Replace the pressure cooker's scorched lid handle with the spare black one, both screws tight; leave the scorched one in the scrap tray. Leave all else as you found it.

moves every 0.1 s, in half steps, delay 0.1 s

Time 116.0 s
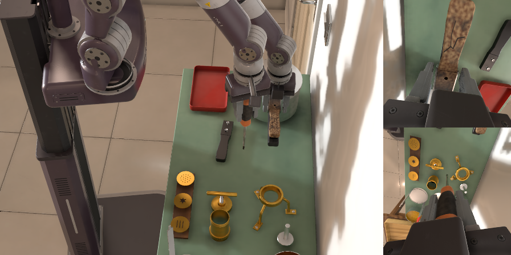C549 R528785511500600500596500529030e482676522 L555844568500600501400500509046e508739590

L497498501500500500460
L497498501498500499468
hold
L497498503500500500500
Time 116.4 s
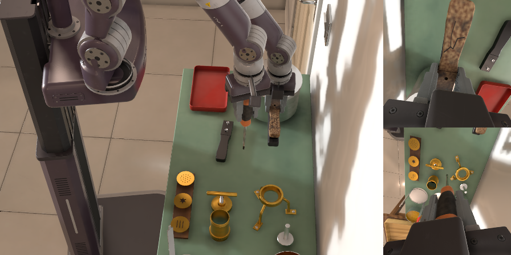C549 R528785511500600500596500529030e482676522 L555844568500600500400500509032e508739590

hold
hold
L497472501
L494446504
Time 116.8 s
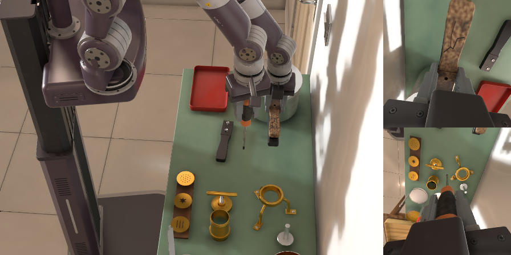C549 R528785511500600500596500529030e482676522 L554844568500600501400500509032e508739590

L477426527500506500500
L459424556500514500500
L443440582500514500500
L433464600501510503500
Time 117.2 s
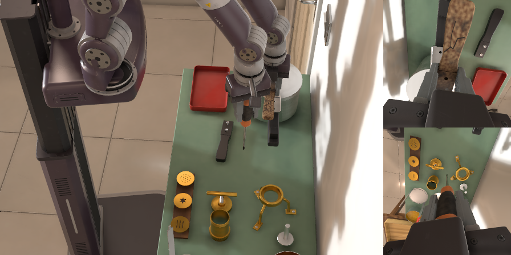C549 R528785511500600500596500529030e482676522 L549829575501600500401501515032e506722593

L431484605
L429492609
L428498608502498501500
L428500608502496501500
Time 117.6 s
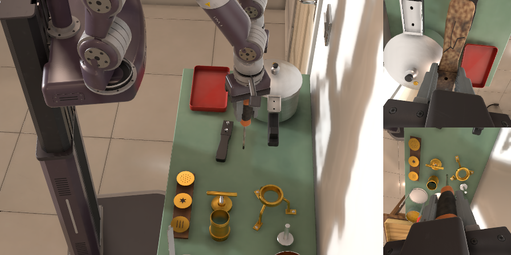C549 R528785511500600500596500529030e482677522 L535826597500600499402500518032e503708605

L428504608502494501500
L428512608502492501500
L434538598502492501500
L444564585502492501500
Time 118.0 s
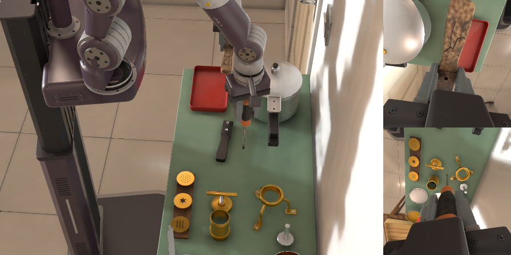C549 R528785511500600500596500529030e482677522 L521829619500600500401500514032e501703618

L456592566
L470608546
L478610532
L483600525
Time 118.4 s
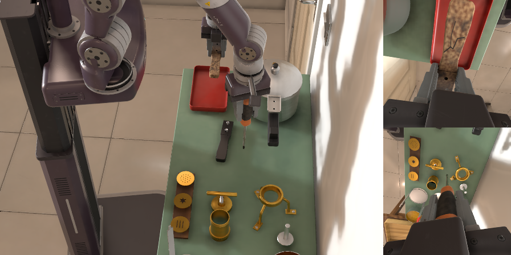C549 R528785511500600500596500529030e482677522 L513849631499600500401499511032e506719630

L486576518
L488550512
L493522506
L497506501
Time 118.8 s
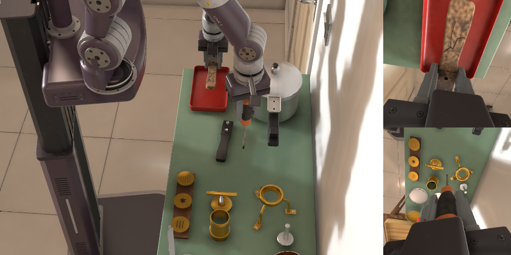C549 R528785511500600500596500529030e482676522 L510864634499600500401499511032e507735634

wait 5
L498498499
hold
hold
hold
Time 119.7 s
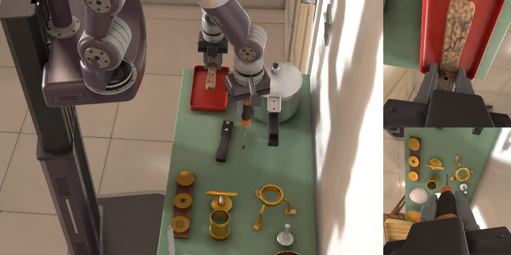C549 R528785511500600500596500529030e482677522 L511864634500600500401500511032e507736634

L493506482
L489516465
L488526458
L490534463500498500500
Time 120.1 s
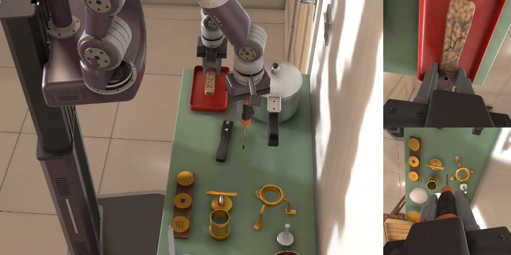C549 R528785511500600500596500529030e482677522 L509866629500600501401500511032e508738630

L492536477
L496532494
L499522502
L499512502
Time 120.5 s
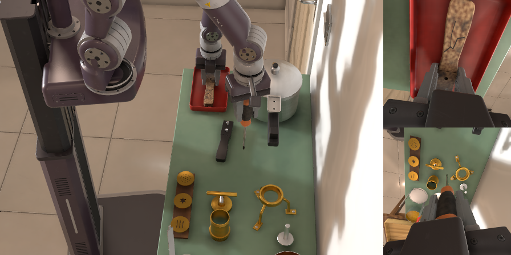C549 R528785511500600500596500529030e482676522 L508874625499600501401499510032e508746625

hold
L497500501501500498518
hold
L497500501500500500500
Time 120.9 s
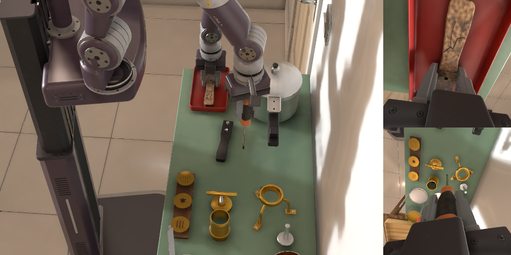C549 R528785511500600500596500529030e482676522 L508875625500600500401500510048e508747625

hold
hold
hold
L498476499
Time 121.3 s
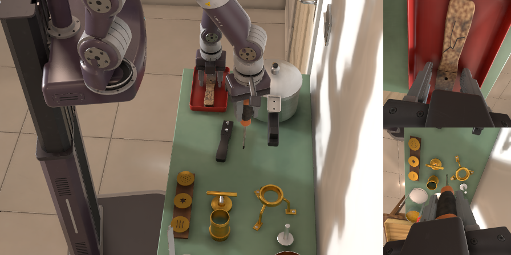C549 R528785511500600500596500529030e482677522 L508875625500600500401500510050e508747625

L498454495
L504446471500504500500
L510454441500508500504
L515474413500512500500
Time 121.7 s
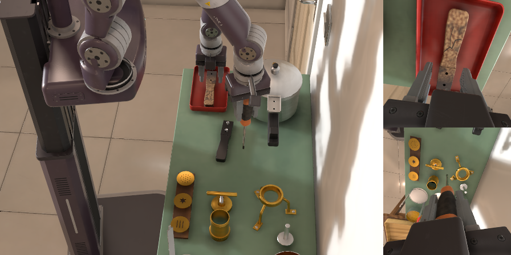C549 R528785511500600500596500529030e482677522 L509867622500600500401500512050e508740623

L518494397500512500500
L518506392499512502500
L521506394499510502504e498510412
L517504414e503508427
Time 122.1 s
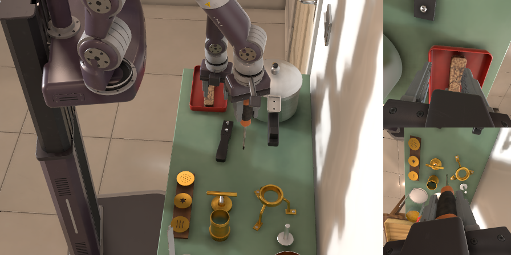C549 R528785511500600500596500529030e482677522 L513866600500600501402500520058e507738605

L514502436e504506445
L513502445499502497500e505506452
L512502446e502506455
L512504436500502500500e493510451
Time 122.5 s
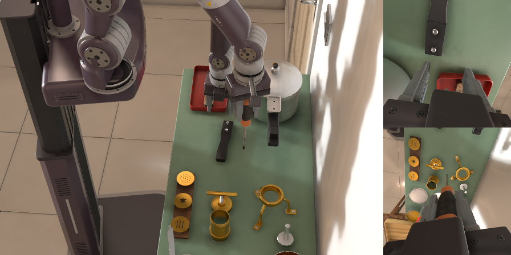C549 R528785511500600500596500529030e482676522 L515867587500600500402500522058e508739591

L515504424500500500503e485516448
L512502431
L507502453
L503500477
